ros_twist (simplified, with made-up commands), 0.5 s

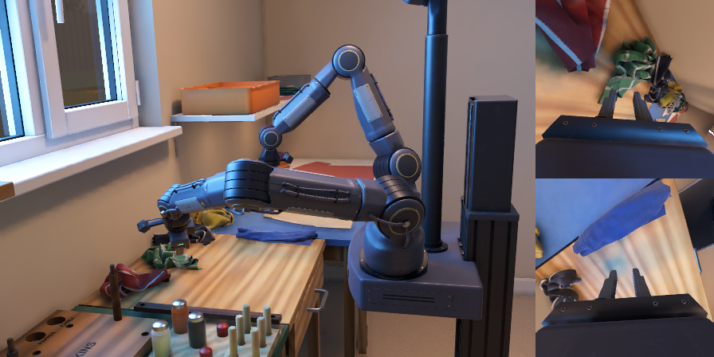R 452 -159 894, 10 0 -100, -90 43 -9, 28. L 651 63 841, 29 -60 -75, 39 -64 66, 30. Base. Camera 41 1355 1353, 25 -94 -23, -97 -25 -4

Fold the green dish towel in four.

right_twist: {linear: {x: 0.010, y: 0.007, z: -0.002}, angular: {x: -0.01, y: 0.02, z: 0.14}}
right_gripper: {position: 0.028}
left_twist: {linear: {x: 0.016, y: -0.013, z: -0.021}, angular: {x: -0.06, y: -0.13, z: -0.10}}
left_gripper: {position: 0.030}
cmd_vel: {linear: {x: 0.000, y: 0.000}, angular: {z: 0.000}}
